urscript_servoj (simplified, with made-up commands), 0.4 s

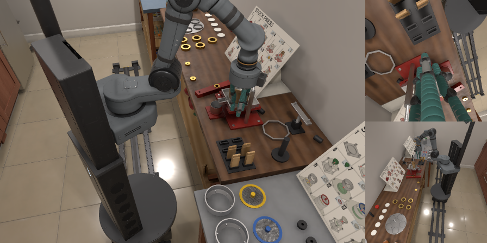R joints 28 16 7 124 -15 57 40, 391 -260 956, 0 0 -100, -99 17 0, 26. Torso joints 722. Base. Camera -219 -708 1648, 42 55 -72, 79 -62 -1
servoj([0.4877, 0.2878, 0.1237, 2.1713, -0.2582, 0.9906, 0.6978])
rq_move(203)
set_torso([0.722])
set_base([0.000, 0.000, 0.0000])

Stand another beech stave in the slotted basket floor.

servoj([0.6133, 0.3703, 0.2929, 2.0547, -0.2531, 0.9288, 0.7515])
set_base([0.000, 0.000, -0.0002])
